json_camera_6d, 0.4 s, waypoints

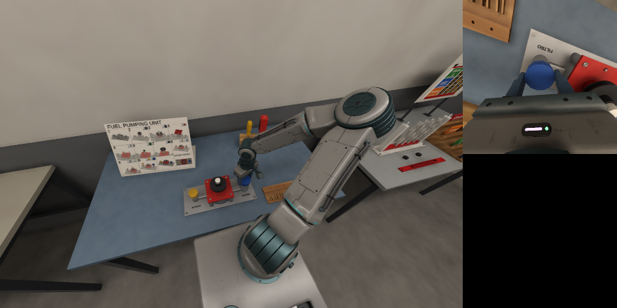R 67 128 774, 0 66 75, -78 47 -41, 59. Base. Camera 759, 0 -66 -75
{"arm": {"position": [0.067, 0.128, 0.774], "rotation": [0.625, 0.587, -0.515, -0.781, 0.470, -0.412], "gripper": 0.059}, "base": [0.000, 0.000, 0.000]}

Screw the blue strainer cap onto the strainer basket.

{"arm": {"position": [0.068, 0.130, 0.777], "rotation": [0.625, 0.587, -0.514, -0.780, 0.471, -0.412], "gripper": 0.049}, "base": [0.000, 0.000, 0.000]}
